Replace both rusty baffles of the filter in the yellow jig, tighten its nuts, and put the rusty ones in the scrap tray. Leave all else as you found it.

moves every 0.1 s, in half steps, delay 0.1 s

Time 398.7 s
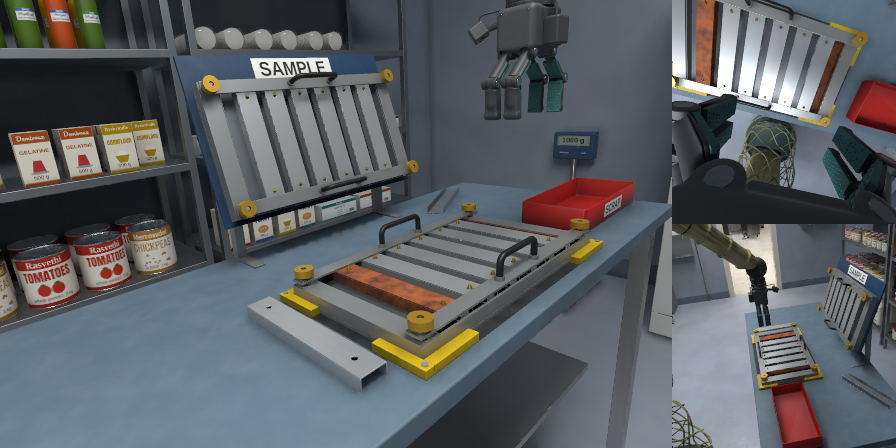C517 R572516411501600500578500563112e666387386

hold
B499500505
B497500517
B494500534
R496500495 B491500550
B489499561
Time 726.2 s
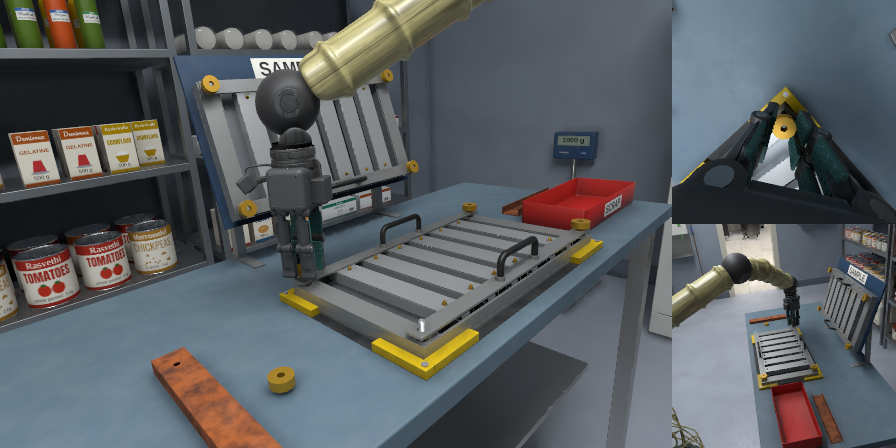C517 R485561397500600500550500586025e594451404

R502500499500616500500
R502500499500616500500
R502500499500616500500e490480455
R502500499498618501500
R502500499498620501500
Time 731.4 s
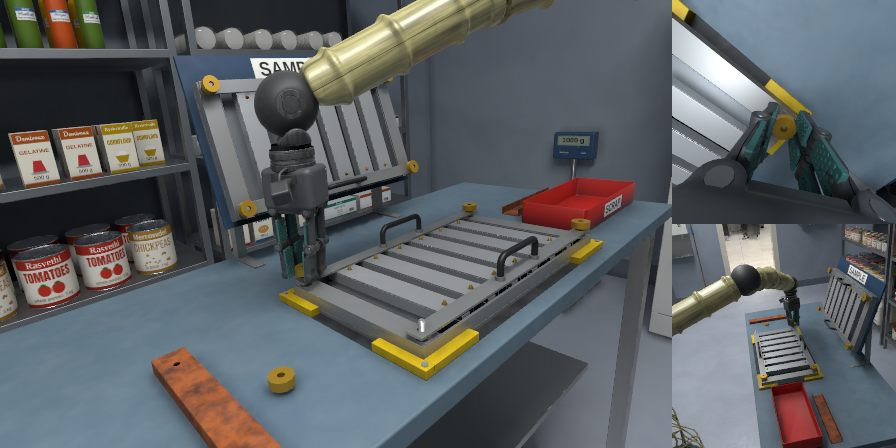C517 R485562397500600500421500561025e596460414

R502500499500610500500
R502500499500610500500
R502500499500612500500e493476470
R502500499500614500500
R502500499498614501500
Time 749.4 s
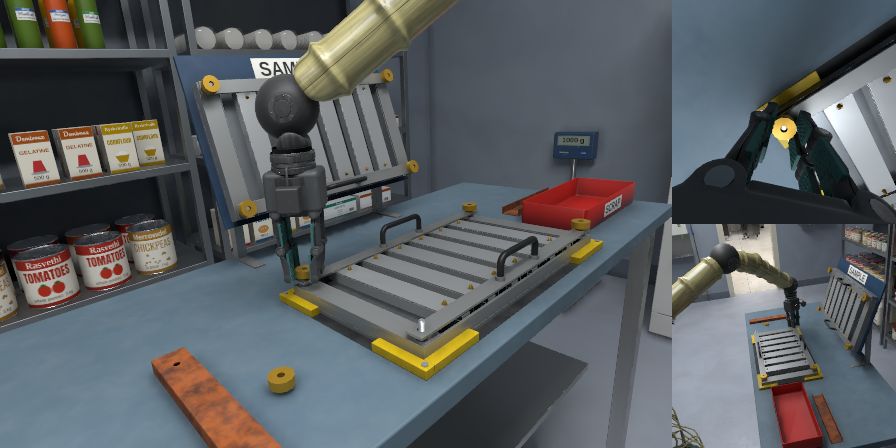C517 R485563397500600500592500461026e588444384

R502498499500548500500
R502498499502490499514
R502498499502432499500e507508534
R500496500500396500500
R500500500500382500500
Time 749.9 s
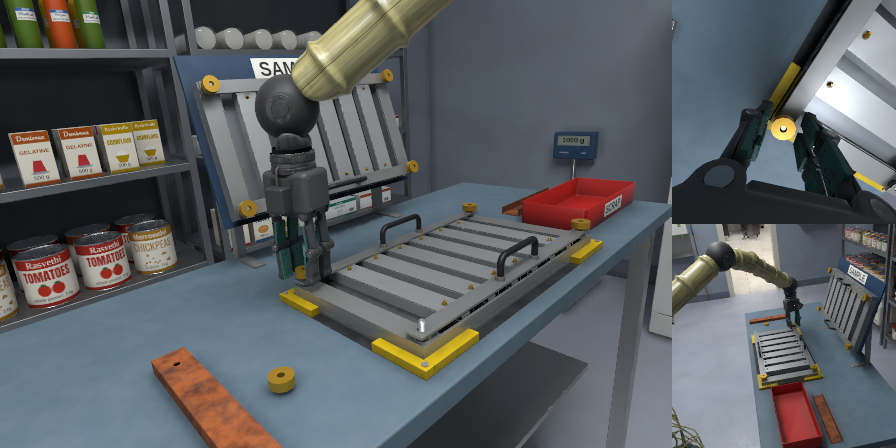C517 R486563396500600500592500461040e589445387

R500500500500378500500
R499500498500378500500e513522555
R500500500500382500500
R500500500502384499500e511526549
R500500500502384499500
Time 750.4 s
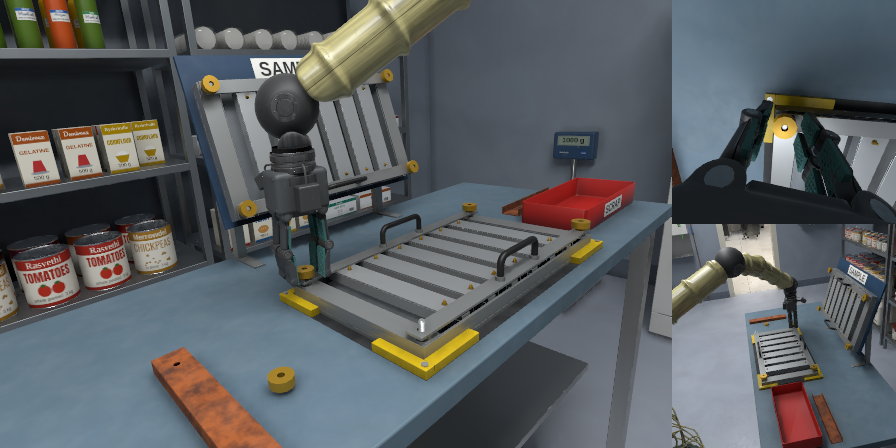C517 R485563397500600500576500565040e592450400

R502500499500384500500
R502500499500386500500
R502500499500388500500e507528537
R499500498500390500500
R499500498500390500500
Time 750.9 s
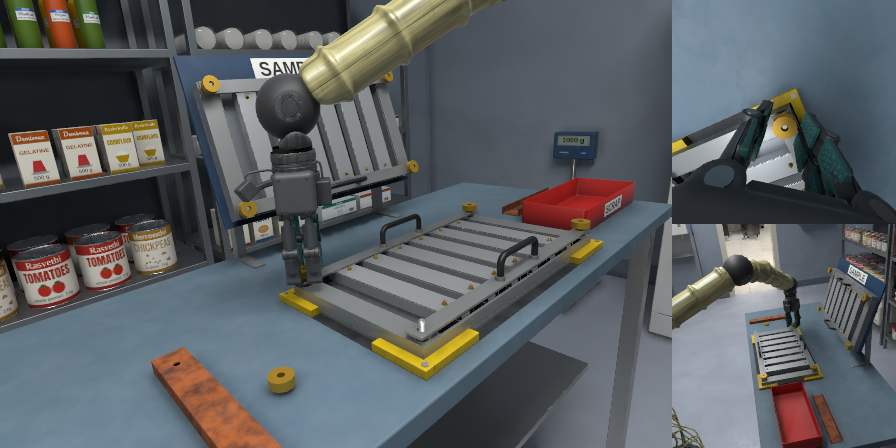C517 R485563397500600500480500598040e595456410

R500500500500392500500e507528530
R500500500500392500500e510538537
R501502502502390499500e509542536
R500500500500390500500
R500500497500390500500
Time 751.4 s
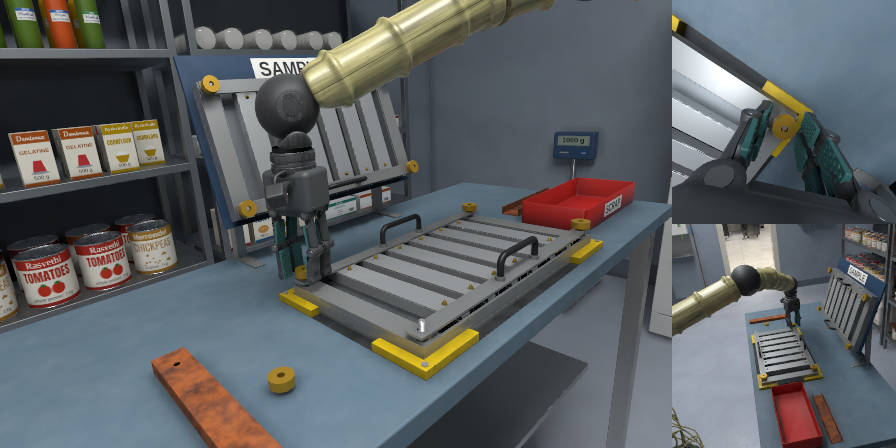C517 R485563397500600500406500534040e597465418

R500498497501390502500e504524519
R500500497500392500500
R501500502500396500500
R500502500500396500500e502524513
R500500497500398500500
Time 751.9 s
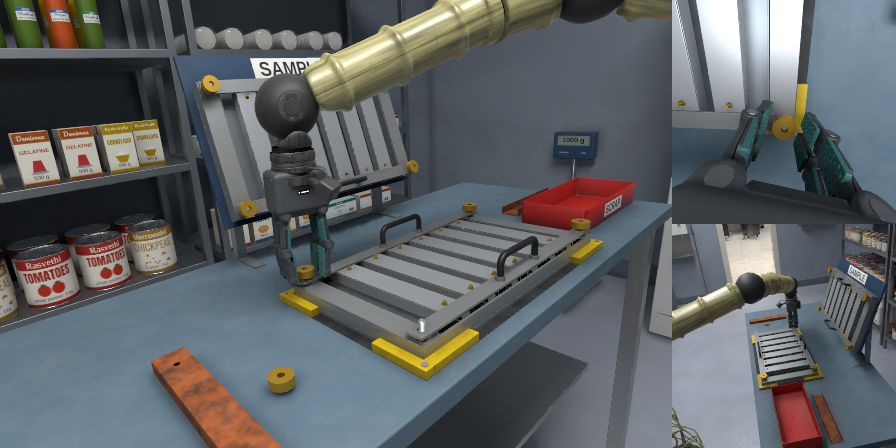C517 R485563397500600500420500440040e598471422

R500500500500430500500
R500500500501472502500
hold
R500498500500500500500
hold
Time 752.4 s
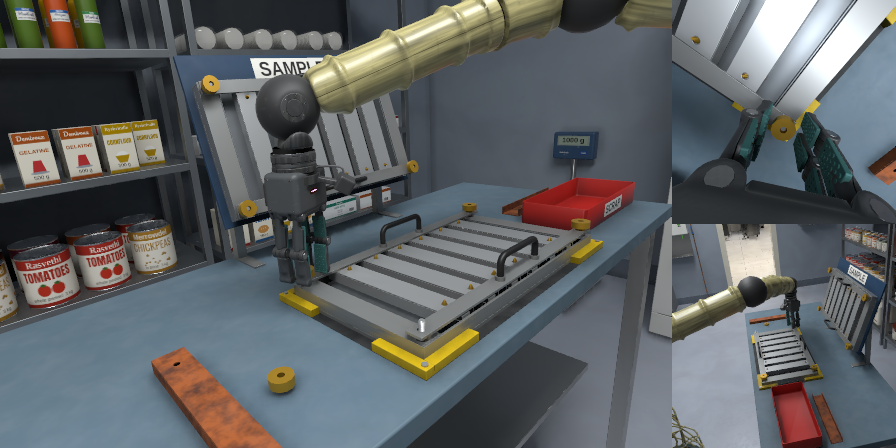C517 R485563396500600500451500413040e598472423

R500500500
R500500497500500500478
R500500497500502500500
R500500500500506500500
R500500500500532500500e500500500
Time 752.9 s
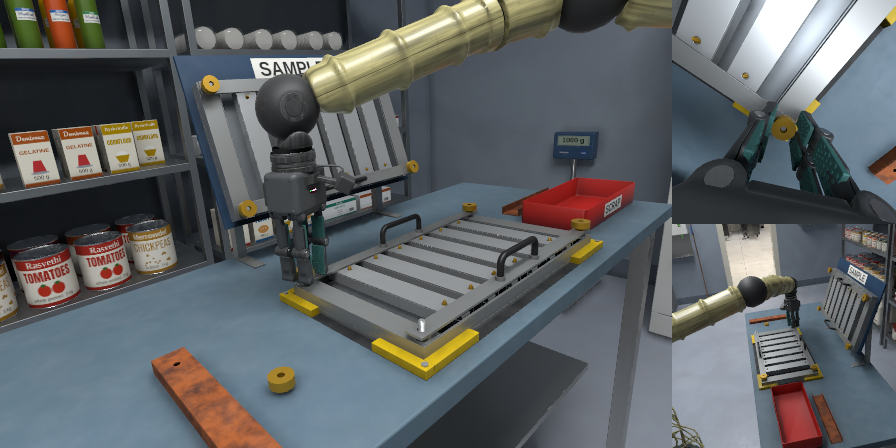C517 R485563397500600500450500413025e598472423

R500500500500566500500
R500500500500586500500
R500500500500594500490e497484490
R500500500500594500500
R502500499500592500500
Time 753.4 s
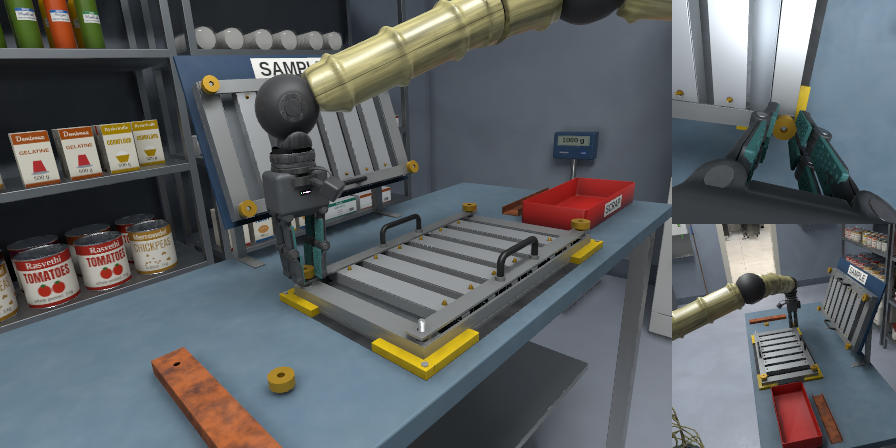C517 R485563397500600500407500463025e597469421

R502500499500586500500
R502500499500578500500e497486490
R502500499500558500500
R502500499500540500500
R500500500500486500500
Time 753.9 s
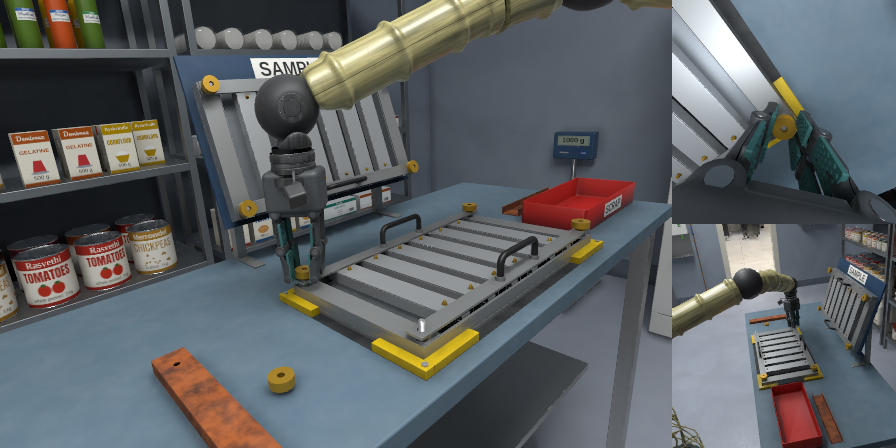C517 R485563397500600500403500526026e597465418

hold
hold
hold
hold
R500500500500500500515
hold
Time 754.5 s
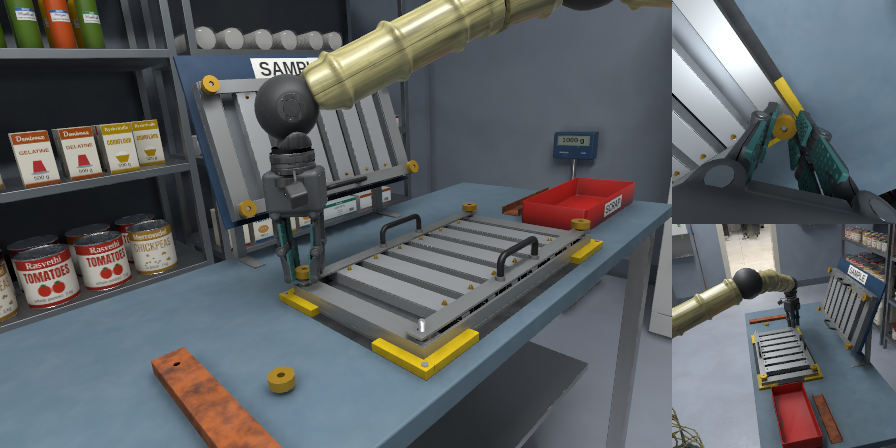C517 R485563397500600500402500517025e597466418

hold
hold
R502494499
R502488499
R499478496
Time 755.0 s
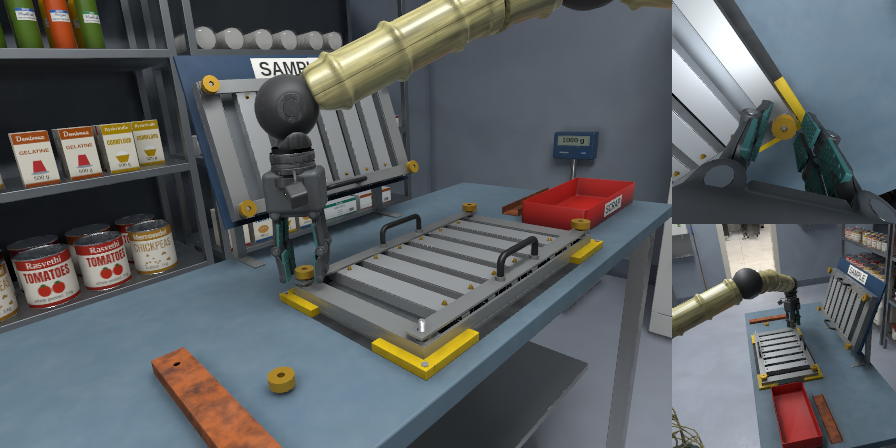C517 R485562397500600500402500517040e597465418

R498468487
R497464468
R498468442e493482480
R495482415500500500506e485486469
R493496394e474490454
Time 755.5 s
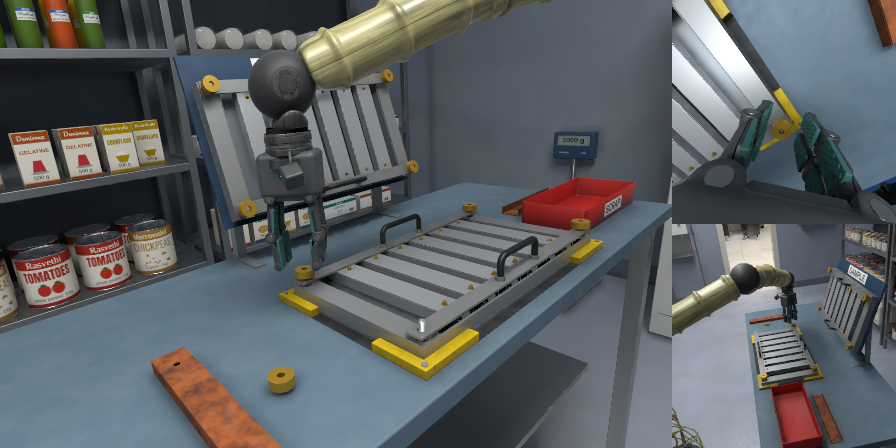C517 R485555388500600500402500517040e596460413

R491504381e469492443
R490506377e466498439
R491506381e468498439
R494508393e472500444
R495504415e479500454
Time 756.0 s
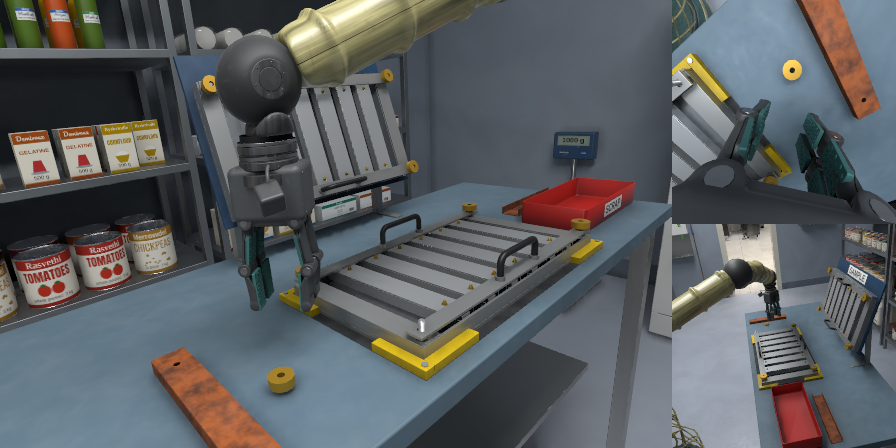C517 R482556357500600501402500517046e587459398

R496502444e485504469
R498500470
R499502488
hold
hold
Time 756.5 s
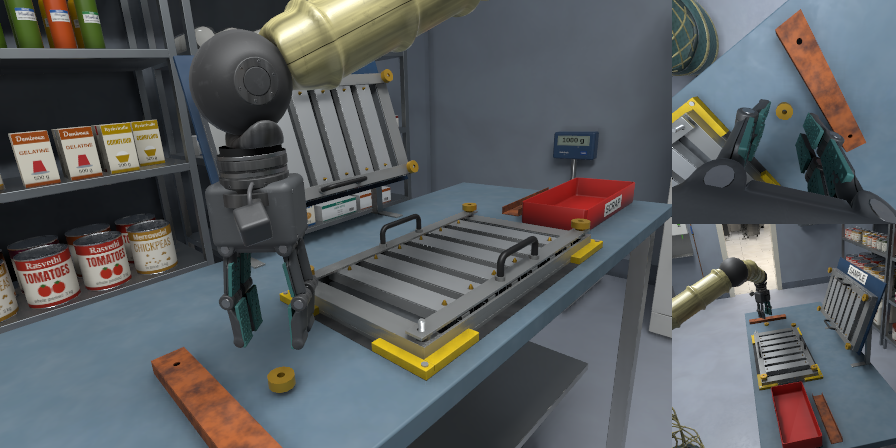C517 R482557346500600500402500517046e585459393

hold
R500506500
R500512500
R500524500
R500534500
R502542499
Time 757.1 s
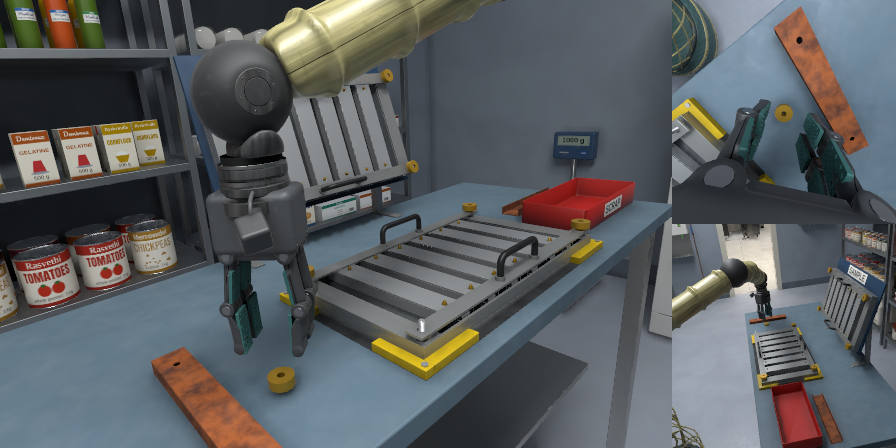C517 R482560346500600500402500517046e584462393

R502544499
R502538499
R500528500
R500518500
R500512500
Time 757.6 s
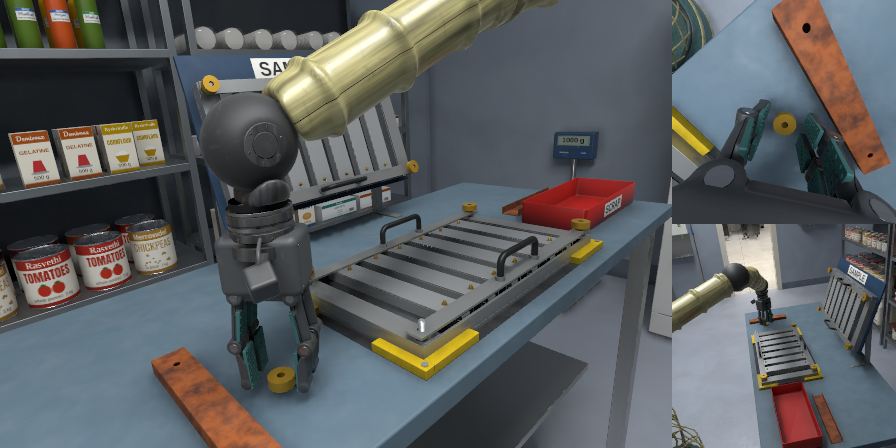C517 R482570346500600500402500517046e583466392

hold
hold
hold
R502500499500500500475
hold
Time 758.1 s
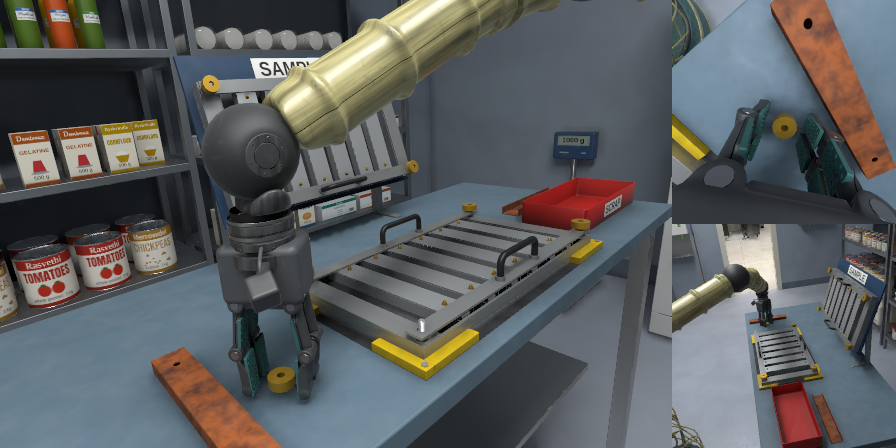C517 R482571346500600500402500517046e582466392

R500500500
hold
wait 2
R500496500500500500494
R500492500e502502506
R500488500
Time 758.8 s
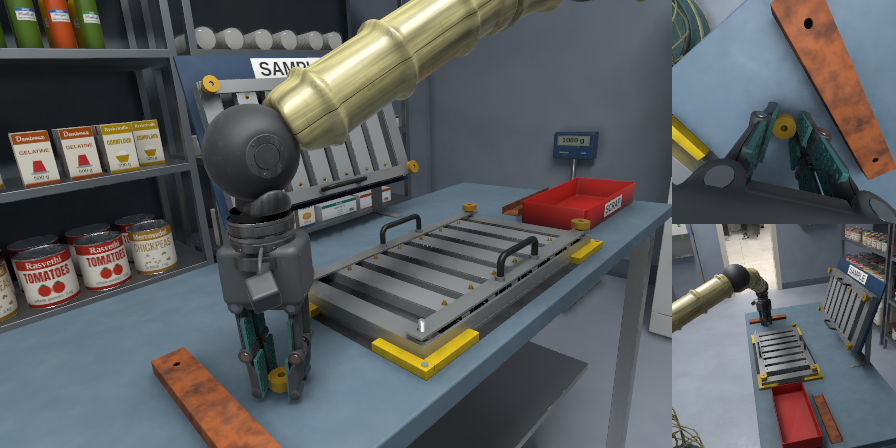C517 R482571346500600500402500517026e583467392

R502482499
R504474499500496500500
R510468500500490500500
R526466506500476500500
R549466509500456500500
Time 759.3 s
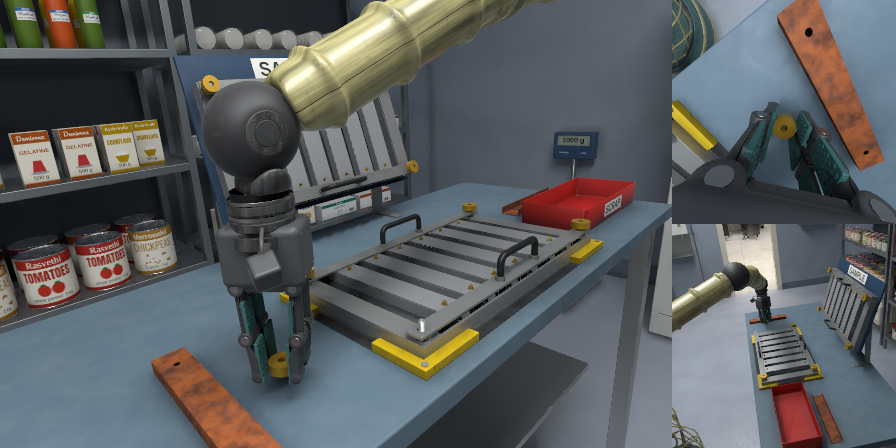C517 R483565346500600500401500512026e585462395

R575466515500432500500e545468569
R597466519499412498500e556470585
R610468522500400497500e565472591
R614470521500394497500e570476590
R607476519500400497500e564488582
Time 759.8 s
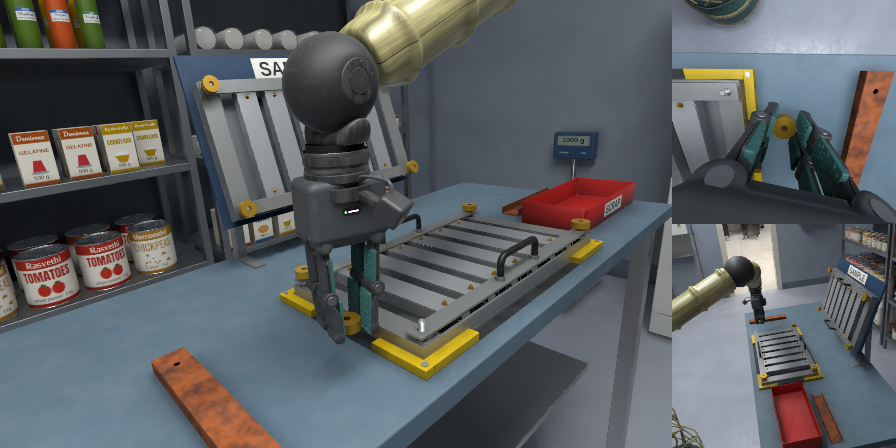C517 R507556350499600500419499442026e601453416

R592486518500416497500e555496569
R569500514500436497500e538506549
R543512508500458497500e522510531
R522518504499478498500e508510514
R507516500e501508504
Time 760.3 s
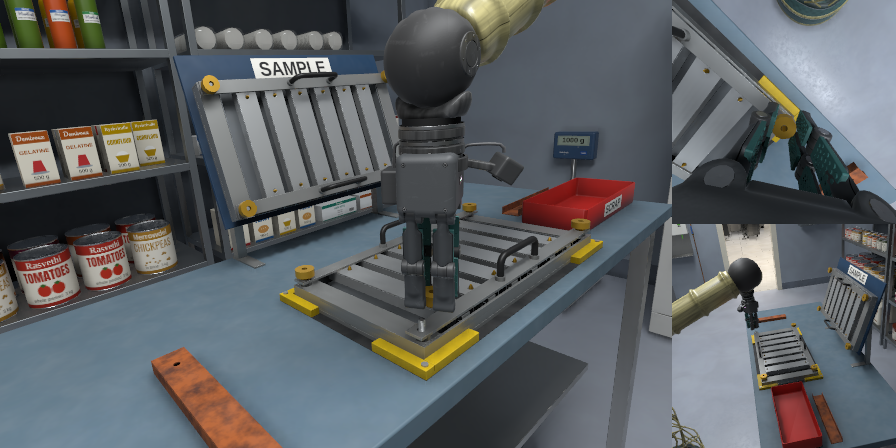C517 R526555354500600500467500406026e610453428

R502510499
R502504499502500499500
hold
hold
hold
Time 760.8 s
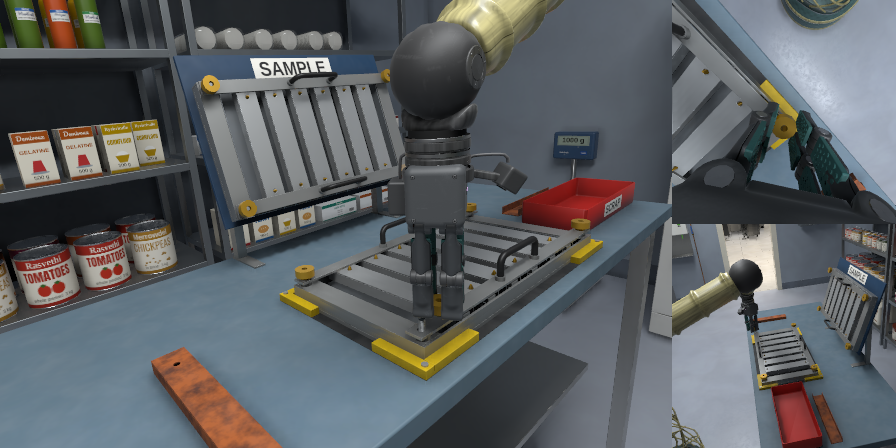C517 R526557354500600500468500405026e610454428

R496500501
R493500500
R490502500
R488502501
R488500501
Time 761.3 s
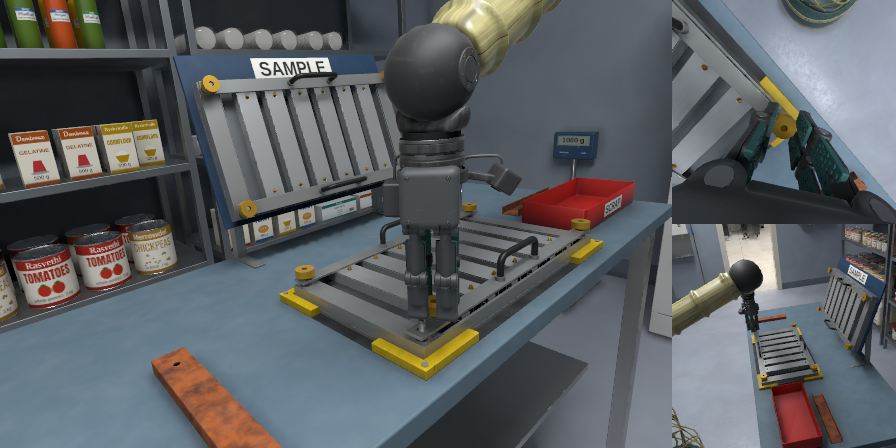C517 R524558354500600500468500405026e608455427

R488500501
R488500501
R490502503
R494506502
R499508498
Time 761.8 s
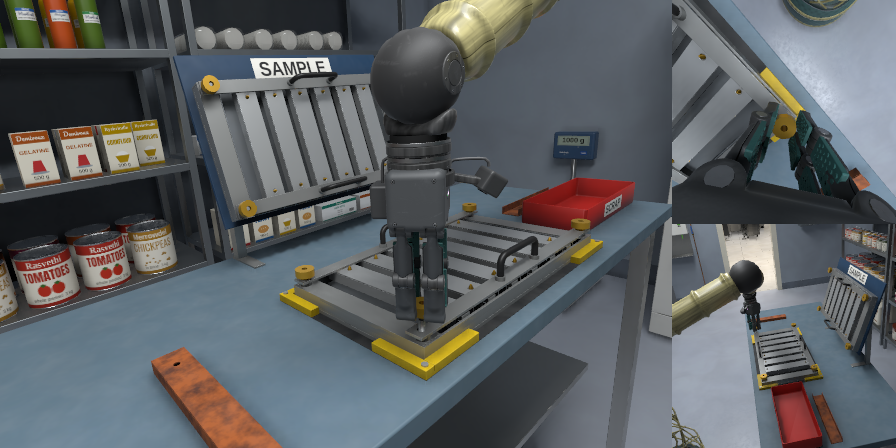C517 R521558355500600500468500405026e607456426

R500510497
R500510500
R500512500
R500512500e499512506
R502512499
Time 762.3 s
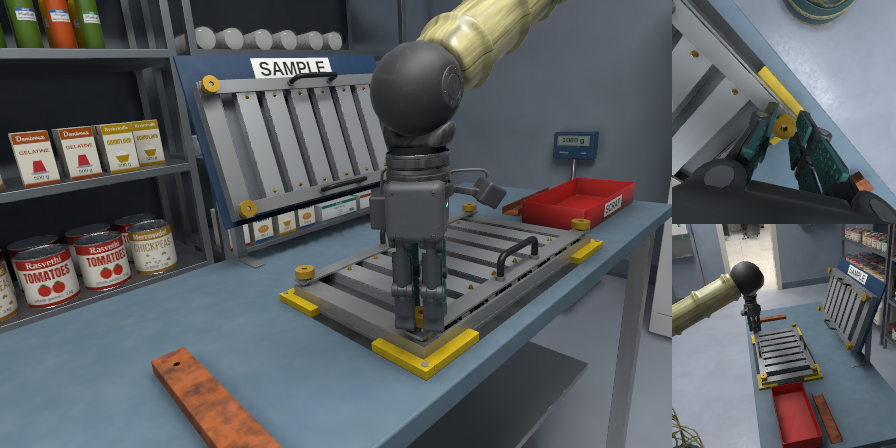C517 R521561355500600500468500405026e606457426

R500500500
R500498500500500500500
hold
hold
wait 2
R501500502500544500500
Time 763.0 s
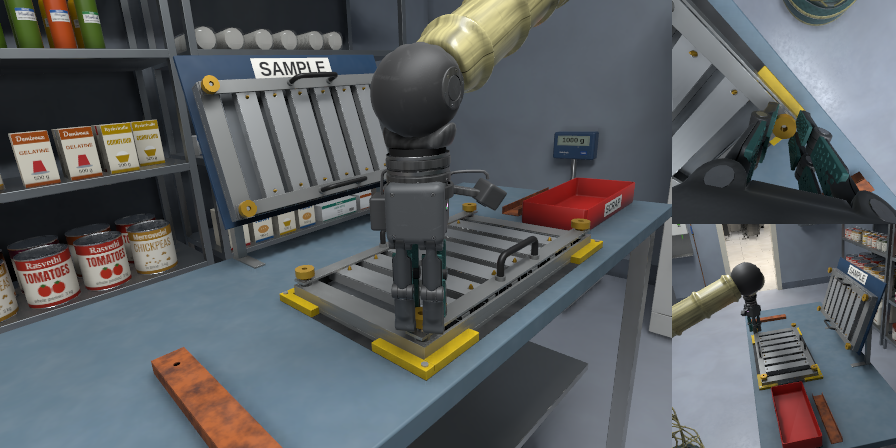C517 R521561355500600500468500405025e606457426

R501500502498588501500
R500500500500606500500e500460476
R500500500500608500500
R500498500500610500500e499460471
R500498500500610500500
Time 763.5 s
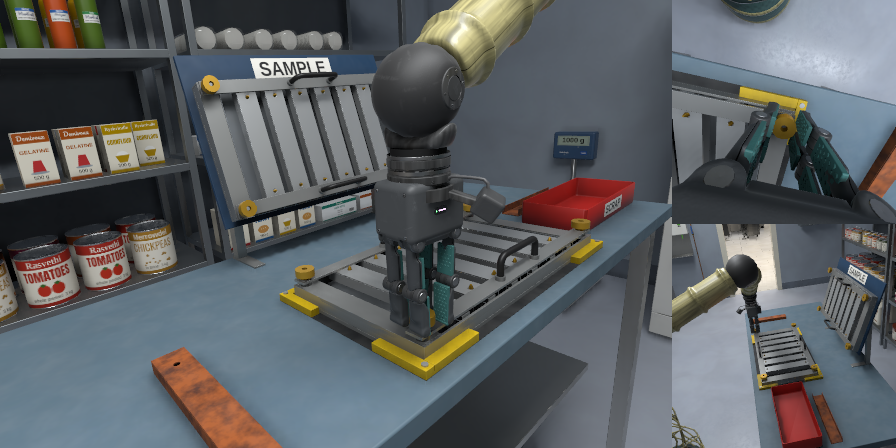C517 R521561355500600500409500458025e606448420

R500498500500610500500e499458464
R500498500500610500500
R500498500500610500500
R500498500499612498500e498456452
R500498500499614498500
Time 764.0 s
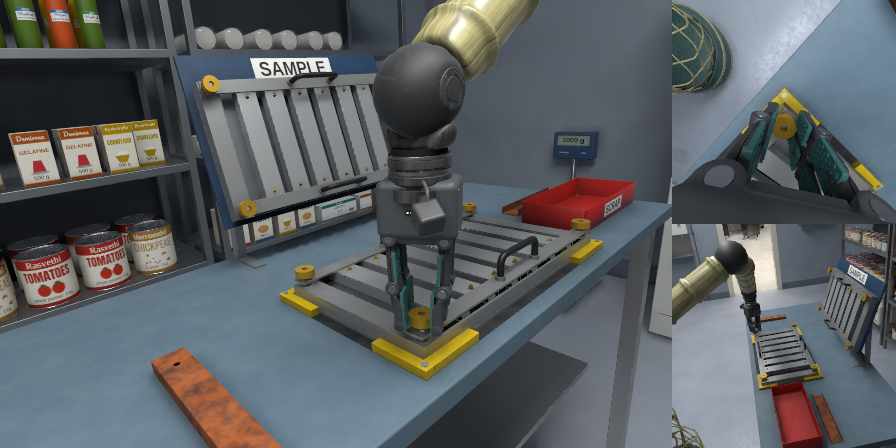C517 R521561355499600500417500556025e606436408

R500498500500616500500e495454442
R500498500500620500500
R500498500499622498500
R500498500499622498500e496458422
R500498500500620500500
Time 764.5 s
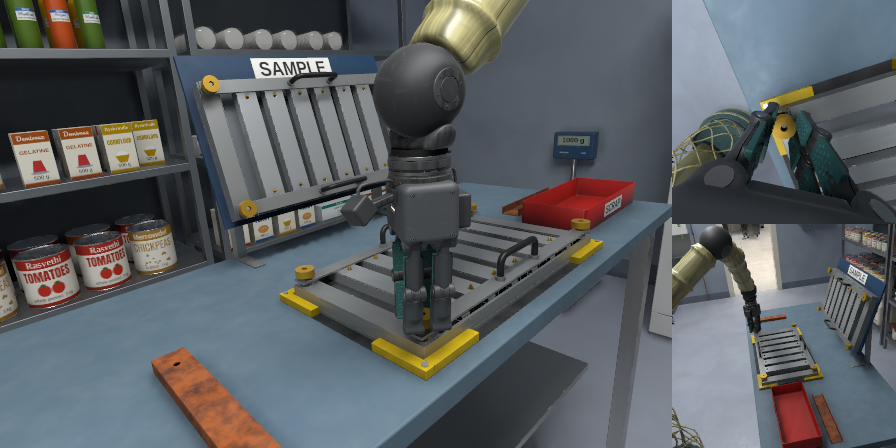C517 R521561355500600499513501599025e604424390

R500498500500620500500e496466416
R500498500500620500500
R501498502500620500500
R501498502500620500500e495478410
R501498502500618500500
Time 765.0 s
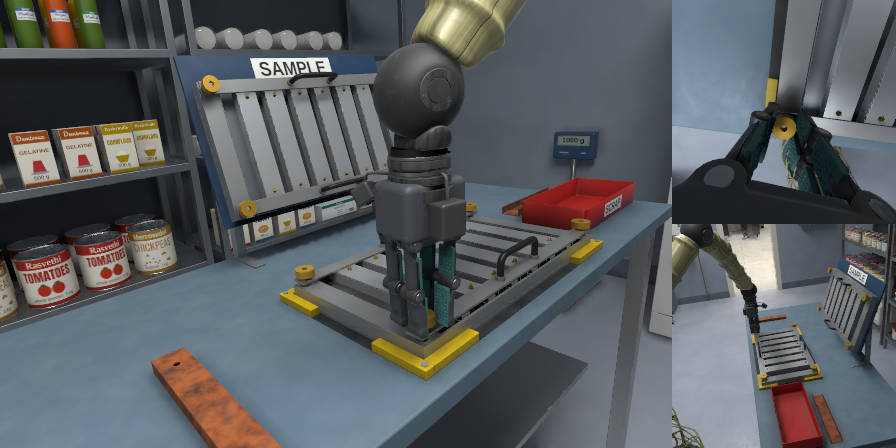C517 R521561355500600499595501532025e603416368

R500498503500610500500e494490420
R500498503502600499500e497496451
R500498503502576499500e498498484
R500498503500536500500
R500498503500486500515e502502530
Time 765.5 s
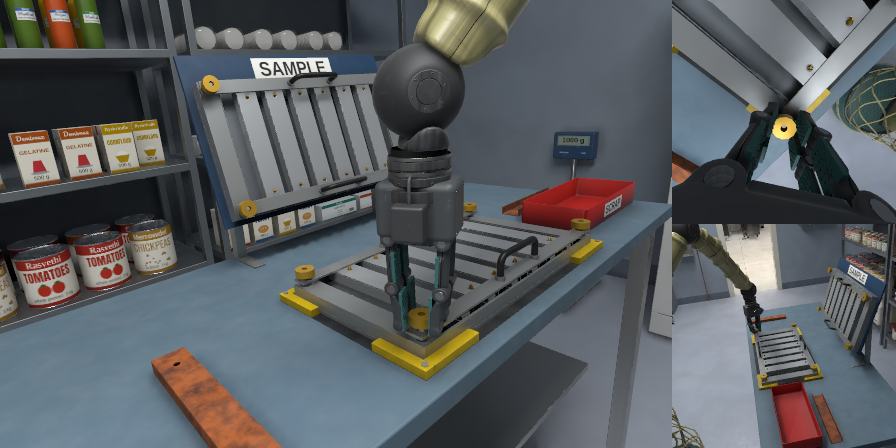C517 R521561354500600500586500449025e603415357

R501498502502432499500
R500500500500394500500e505514585
R500502500500380500500
R500500500500380500500e505526595
R500500497500380500500
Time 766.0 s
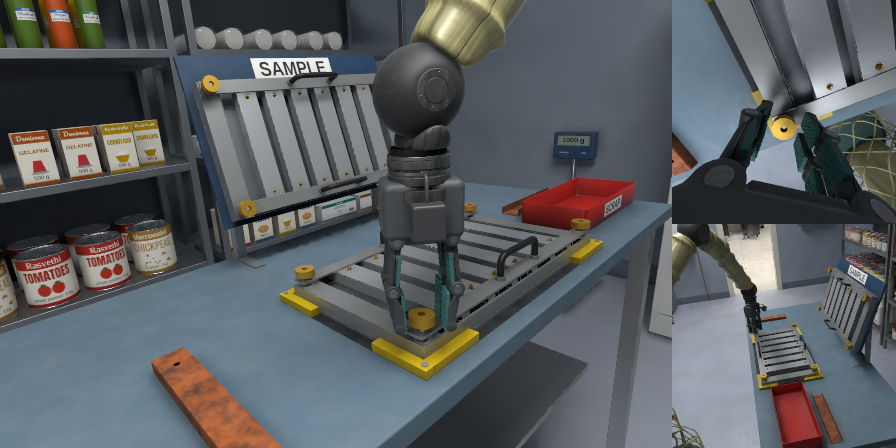C517 R521561355500600500597500523041e604419378

R502500499500380500500e504536588
R500500500500380500500
R500500500501380502500e504544581
R500500500501378502500
R502500499502380499500e503548572
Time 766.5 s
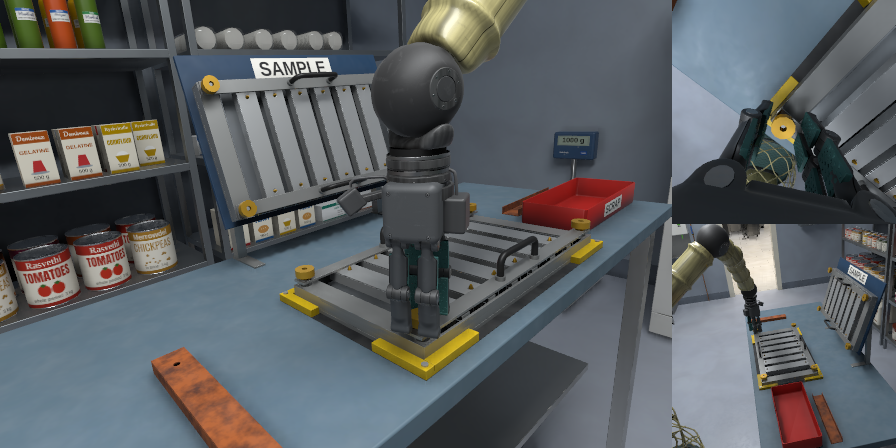C517 R521561355500600500521500598041e605429399

R500500500502384499500
R500502500500386500500e504548556
R502502499500384500500
R502500499500386500500e503548549
R499498498500388500500
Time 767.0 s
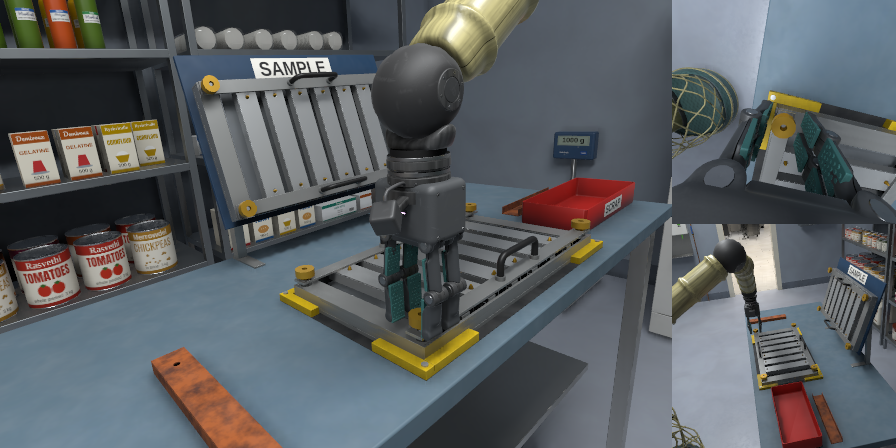C517 R522561355500600500423500564041e606442414

R499502498500390500500e501546539
R502502499501390502500
R502500499501390502500e503540532
R500498500500392500500
R500500500500394500500e501540526
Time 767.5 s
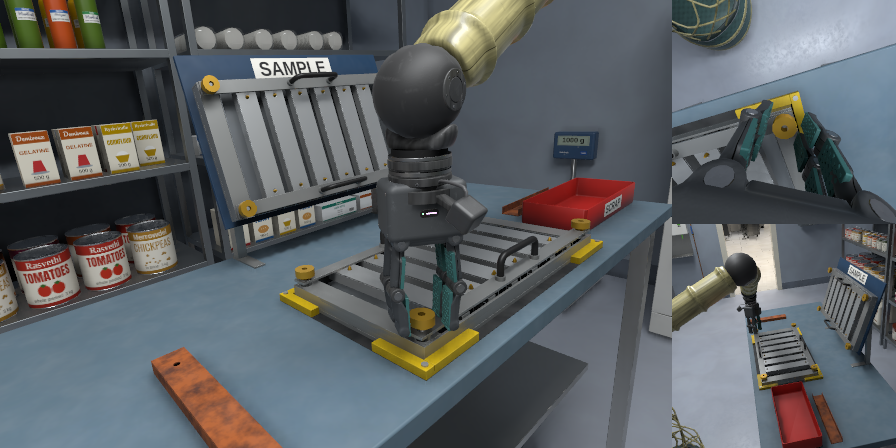C517 R521561355500600500405500468041e606453423

R500500500500396500500
R502502499500396500500e498536518
R499500498501408502500
R500500500500448500500
R500498500500482500500
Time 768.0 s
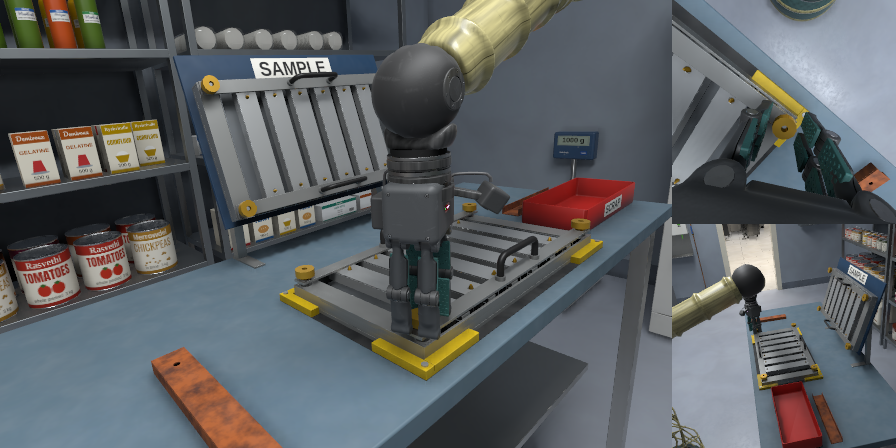C517 R521561355500600500466500406041e607460428

hold
hold
R500500500500504500481
R500500500500512500500e500502500
R500500500500546500500
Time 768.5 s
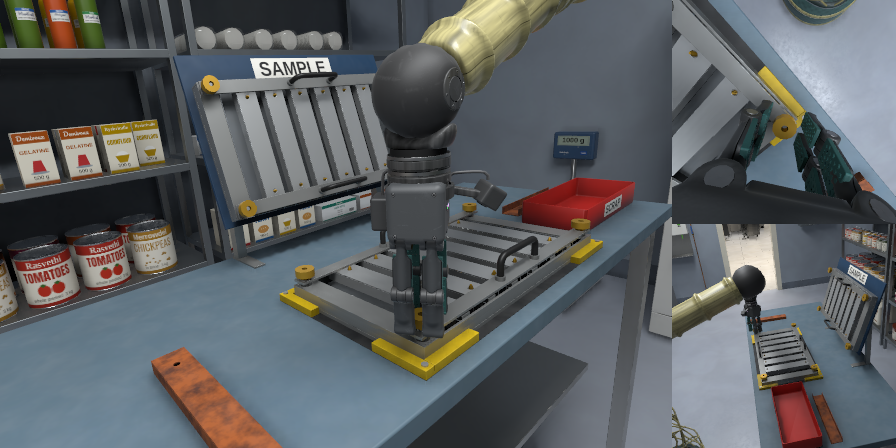C517 R521561355500600500467500406029e607460428

R500500500500584500500e498478487
R500500500500602500500
R500500500500606500493e498468480
R500500500500608500504
R500500500500608500500e499464474
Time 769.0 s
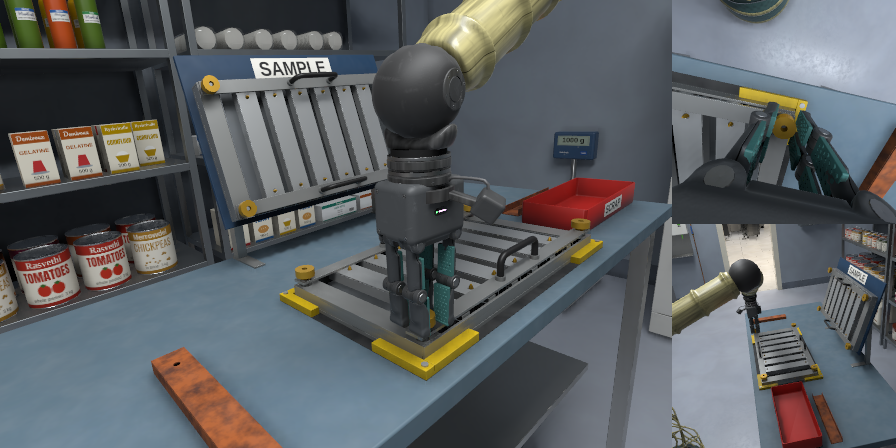C517 R521561355500600500409500458026e606452423

R500500500500610500500
R500500500499610498500e498460467
R500500500499610498500e497460465
R500500500500610500500
R500500500500610500500e496456456
